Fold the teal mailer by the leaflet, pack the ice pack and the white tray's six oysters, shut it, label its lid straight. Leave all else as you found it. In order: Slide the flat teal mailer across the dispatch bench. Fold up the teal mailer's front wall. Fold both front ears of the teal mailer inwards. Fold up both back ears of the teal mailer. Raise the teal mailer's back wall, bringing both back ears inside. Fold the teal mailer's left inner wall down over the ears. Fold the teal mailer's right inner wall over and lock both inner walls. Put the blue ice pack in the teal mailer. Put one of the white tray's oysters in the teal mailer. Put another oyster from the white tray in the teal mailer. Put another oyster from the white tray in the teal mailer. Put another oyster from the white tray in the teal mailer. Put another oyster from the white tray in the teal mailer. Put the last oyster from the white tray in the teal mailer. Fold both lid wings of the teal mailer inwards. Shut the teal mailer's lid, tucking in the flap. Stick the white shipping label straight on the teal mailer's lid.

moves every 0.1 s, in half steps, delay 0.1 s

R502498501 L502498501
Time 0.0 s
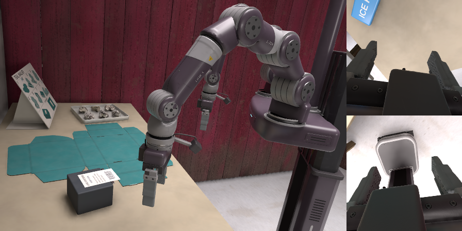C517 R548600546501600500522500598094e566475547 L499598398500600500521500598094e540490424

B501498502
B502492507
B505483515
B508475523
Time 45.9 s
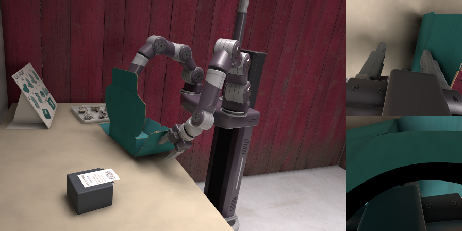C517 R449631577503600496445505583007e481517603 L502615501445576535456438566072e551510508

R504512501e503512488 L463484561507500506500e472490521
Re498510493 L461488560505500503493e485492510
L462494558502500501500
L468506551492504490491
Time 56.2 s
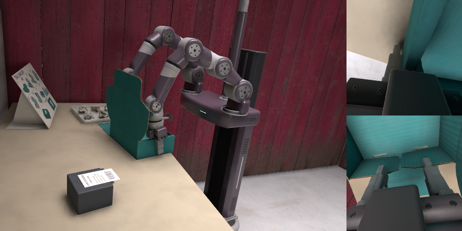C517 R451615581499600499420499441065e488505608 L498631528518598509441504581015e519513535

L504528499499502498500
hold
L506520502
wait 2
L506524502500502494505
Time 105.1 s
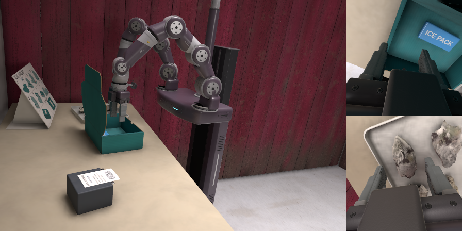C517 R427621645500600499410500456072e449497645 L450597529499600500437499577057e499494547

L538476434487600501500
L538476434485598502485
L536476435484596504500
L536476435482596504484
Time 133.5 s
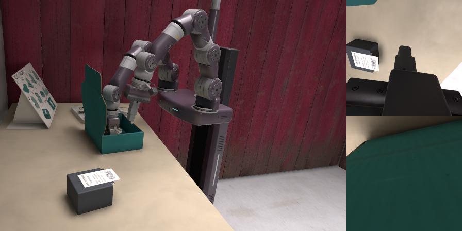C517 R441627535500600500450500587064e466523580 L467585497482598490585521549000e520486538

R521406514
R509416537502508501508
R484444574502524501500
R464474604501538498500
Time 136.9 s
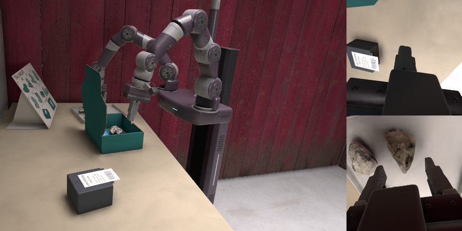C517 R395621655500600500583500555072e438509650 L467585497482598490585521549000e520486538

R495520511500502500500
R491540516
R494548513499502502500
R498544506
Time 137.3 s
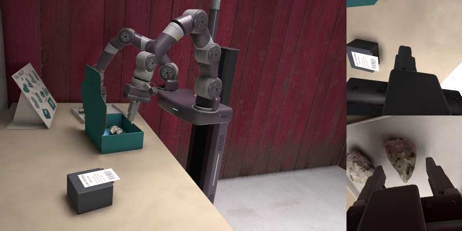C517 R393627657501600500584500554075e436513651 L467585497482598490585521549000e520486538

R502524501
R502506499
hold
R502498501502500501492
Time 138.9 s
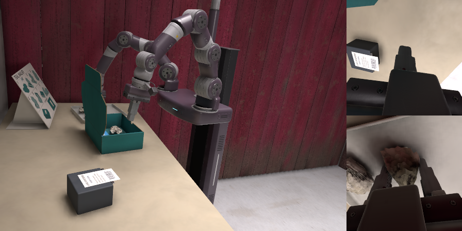C517 R393632657500600500584500554051e433517652 L467585497482598490585521549000e520486538

R502470501
R502440499
R506418493500498500500
R509412482500490500500
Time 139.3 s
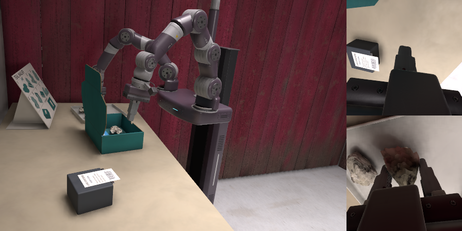C517 R393624657499600500584500554051e436513651 L467585497482598490585521549000e520486538

R523434444501472498500
R538464405501454498500
R545478388501444498500
R547480384501440498500
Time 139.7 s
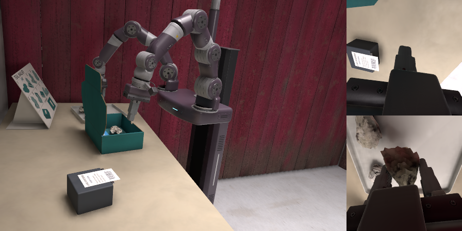C517 R399612643499600501568500574051e444502644 L467585497482598490585521549000e520486538

R547482386498440499500
R547482384498440499500
R547484386499438498500
R547486386499438498500
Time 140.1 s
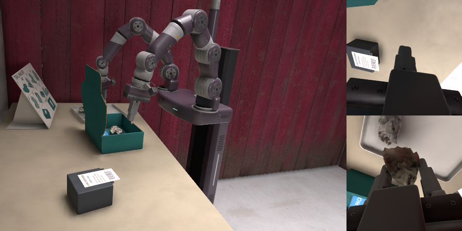C517 R408608618499600501529499596051e451497631 L467585497482598490585521549000e520486538

R547490386498438499500
R547494386498438499500
R545498388499438498500
R543502393499440498500
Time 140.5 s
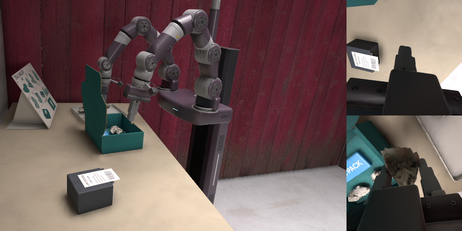C517 R418607593499600501482498598051e457496618 L467585497482598490585521549000e520486538

R534504410496450499500
R526504433498464499500
R515502467498480499500
R505500489
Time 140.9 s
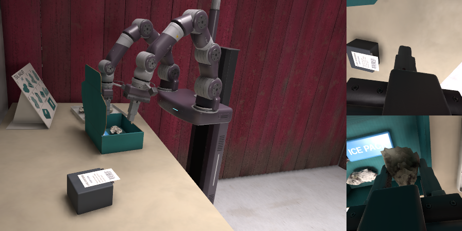C517 R425608576500600501451499587051e460499608 L467585497482598490585521549000e520486539

hold
R501498502
R499502502
R492518498
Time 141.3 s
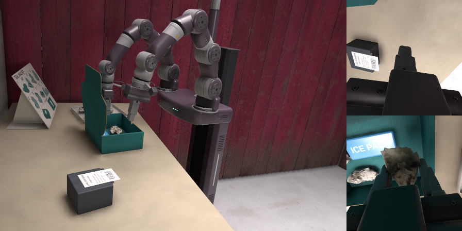C517 R425608575500600500450500587051e460499607 L467585497482598490585521549000e520486538

R482536491
R473552486
R471560486
R480554490
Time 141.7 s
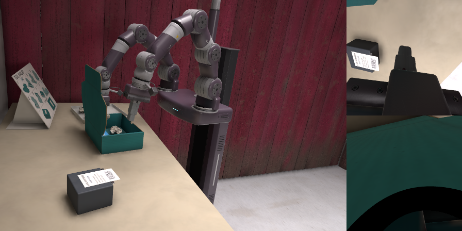C517 R420617573501600501450500587051e456506604 L467585497482598490585521549000e520486538

R490544497
R498536499
R502530501
R502518501
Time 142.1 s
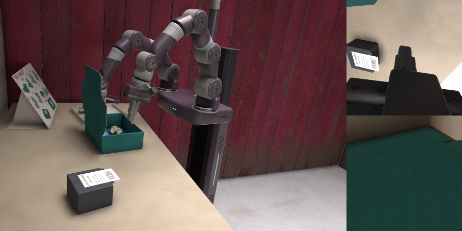C517 R418627572500600500450500587051e451514600 L467585497482598490585521549000e520486539

hold
hold
R501500502500500500511
hold
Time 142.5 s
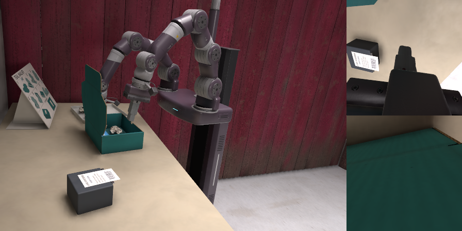C517 R418628572500600500450500587053e450516599 L467585497482598490585521549000e520486538

hold
hold
R503492503
R509468506
R516438510
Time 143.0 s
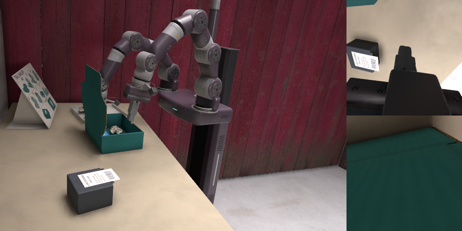C517 R418627572500600500450500587062e450515600 L467585497482598490585521549000e520486539

R523414514
R523408523500504500510
R505428551500530500500
R482462584501558498500
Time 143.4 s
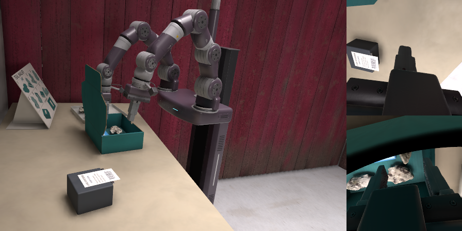C517 R422610576499600500454500589072e458502606 L467585497482598490585521549000e520486539

R460488609499578498500
R447504620501590498500
R437510620502596499500
R428514613502598501500
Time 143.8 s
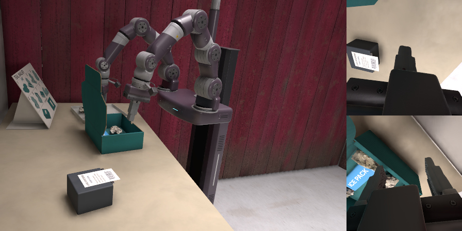C517 R413608599501600499512501599072e455498618 L467585497482598490585521549000e520486538

R423522593502590501500
R427532572502576501500
R451550545501546502500
R475558522
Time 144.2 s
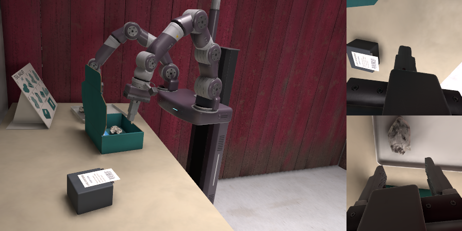C517 R399613616501600499564500577072e444504628 L467585497482598490585521549000e520486538

R491538510
R499512504
hold
hold
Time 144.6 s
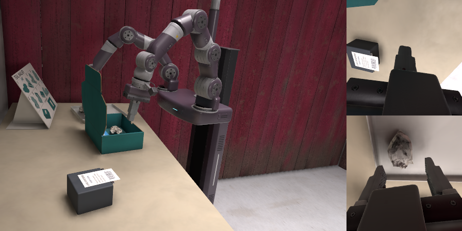C517 R395621619500600500569500572072e439510629 L467585497482598490585521549000e520486539

R490520506500512500500
R483542510500522500500
R488548507500516500500
R495542503
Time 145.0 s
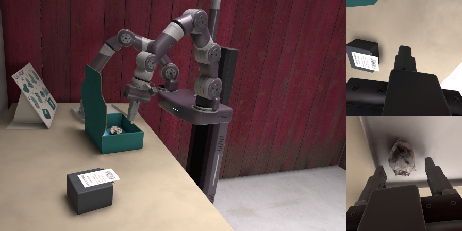C517 R393627620500600500576500565072e436514629 L467585497482598490585521549000e520486538

R502526501
hold
hold
R502496501500500500492
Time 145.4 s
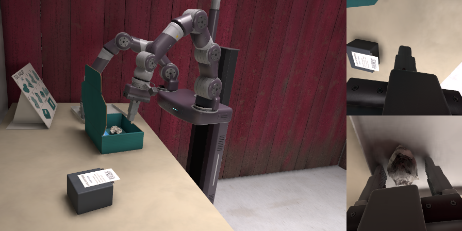C517 R393632620500600500576500565072e434519629 L467585497482598490585521549000e520486539

hold
R500498500500500500492
R500498500499500502492
R502498501499500502492
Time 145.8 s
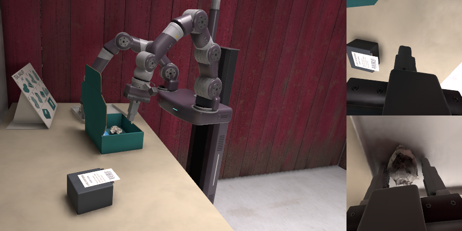C517 R393632620500600500576500565056e434519629 L467585497482598490585521549000e520486538

R502498501500500500492
R502498501500500500492
R502498501500500500492
hold
R502498501500500500492
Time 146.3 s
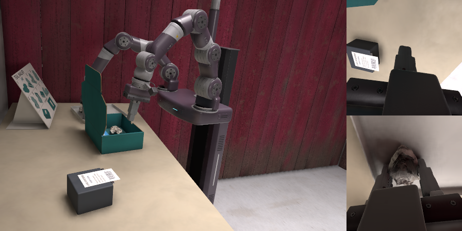C517 R393632620500600500576500565047e434518629 L467585497482598490585521549000e520486538

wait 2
R502466501
R504432499500498500500
R517412490500492500500
R535410476502482501500
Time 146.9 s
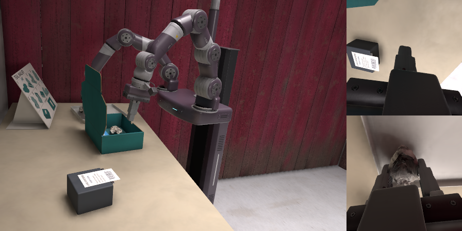C517 R393625620499600500576501565047e437513629 L467585497482598490585521549000e520486539

R563430449502464499500
R589452424501448498500
R595468409501440498500
R593472399501436498500
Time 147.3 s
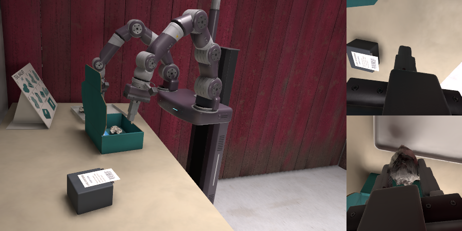C517 R408609607499600501552500585047e449500625 L467585497482598490585521549000e520486538

R587480393499436498500
R582486387499434498500
R573492381499434498500
R566498379499434498500
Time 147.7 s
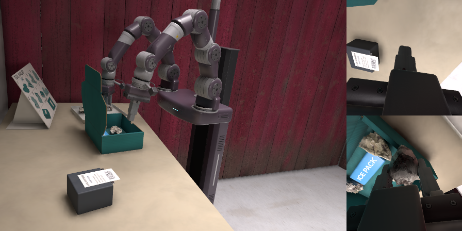C517 R425605584499600501506499600047e461496614 L467585497482598490585521549000e520486538

R558504377499436498500
R551508379499440498500
R542510397498450499500
R529510423498464499500
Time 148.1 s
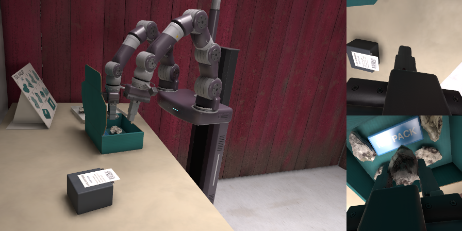C517 R437607558500600502462498592047e467501599 L467585497482598490585521549000e520486538

R517506459498480499500
R506502487
R500500500498498499500
R499498502
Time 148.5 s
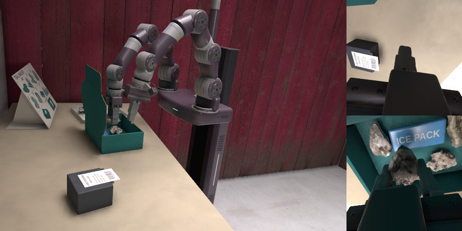C517 R440608550500600501450499587047e468505593 L467585497482598490585521549000e520486539

hold
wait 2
R501498504
hold
hold
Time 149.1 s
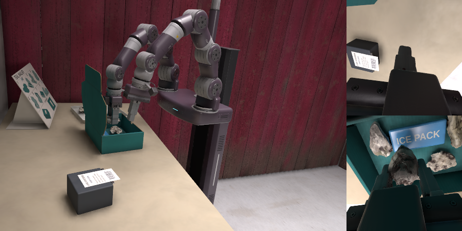C517 R440608550500600501450500586047e468505593 L467585497482598490585521549000e520486538

hold
R489524495
R478548488
R477558486
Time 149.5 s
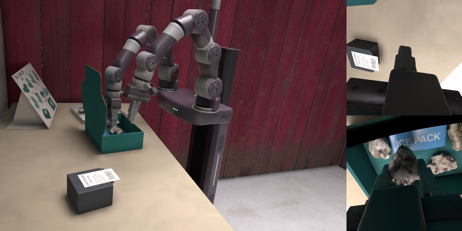C517 R438612549500600501450499586047e467506592 L467585497482598490585521549000e520486538

R482558489498502501500
R493550496
R498540501498500501500
R501522502
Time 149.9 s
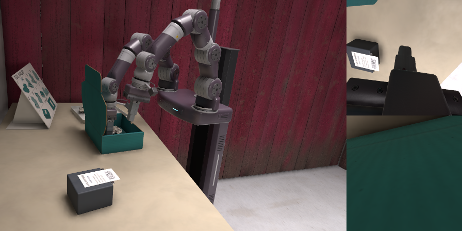C517 R435624547500600500450500587047e463516587 L467585497482598490585521549000e520486539

R501506502
hold
hold
R501500502500500500511
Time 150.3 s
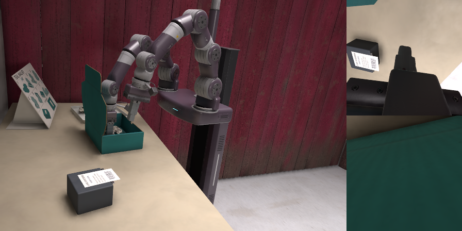C517 R435626547500600500450500587047e462518587 L467585497482598490585521549000e520486538

hold
hold
hold
R503482503
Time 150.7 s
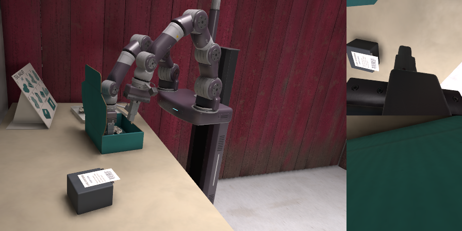C517 R435626547500600500450500587058e462518587 L467585497482598490585521549000e520486538

R509454506
R515428512
R518410519502502499500
R505424545502518499514
